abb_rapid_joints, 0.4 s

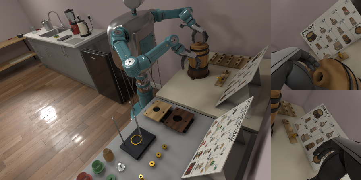R joints 73 42 -66 112 53 -76 42, 520 -136 1003, 0 -1 -100, 92 39 0, 68, tips 15 5 125, 24 88 126, 6 88 126. L joints 84 45 -73 123 51 -92 76, 486 160 1042, 1 -3 -100, -100 -5 -1, 56, tips 15 -11 124, 24 -83 126, 7 -82 125. Torso joints 325. Base. Camera 825 -1023 1575, -55 59 -60, 81 54 -21
T_ROB_R: MoveAbsJ [73.4,42.1,-66.1,111.6,52.5,-75.6,41.6], vmax, fine, tool0;
T_ROB_R: g_MoveTo 68.2;
T_ROB_R: Set_thumb [15.0,5.0,124.8];
T_ROB_R: Set_index [23.5,88.0,125.6];
T_ROB_R: Set_middle [6.2,88.3,125.6];
T_ROB_L: MoveAbsJ [83.8,45.1,-72.9,123.5,50.5,-91.8,76.0], vmax, fine, tool0;
T_ROB_L: g_MoveTo 56.1;
T_ROB_L: Set_thumb [14.8,-11.3,124.3];
T_ROB_L: Set_index [24.0,-82.5,125.7];
T_ROB_L: Set_middle [6.7,-82.3,125.1];
Set_torso [325.2];
Set_base [0.0,0.0,0.0];

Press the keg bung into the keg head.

T_ROB_R: Set_thumb [15.7,5.2,124.7];
T_ROB_R: Set_index [23.5,88.2,125.6];
T_ROB_R: Set_middle [6.2,88.4,125.5];
T_ROB_L: MoveAbsJ [86.0,51.3,-68.5,125.1,56.6,-91.9,71.2], vmax, fine, tool0;
T_ROB_L: g_MoveTo 56.4;
T_ROB_L: Set_thumb [15.0,-11.7,124.3];
T_ROB_L: Set_index [24.0,-82.8,125.7];
T_ROB_L: Set_middle [6.7,-82.4,125.1];
Set_base [-0.2,0.1,0.0];
